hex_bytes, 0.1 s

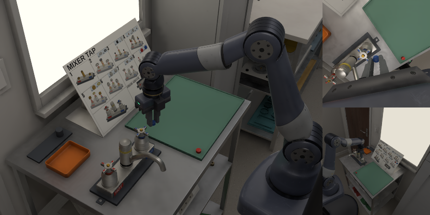R -19 914 991, 0 100 0, 78 0 62, 18. Base. Camera 1917, 1 65 76, 100 -1 0

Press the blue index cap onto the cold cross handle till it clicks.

82D77480D800800800FFF800800800
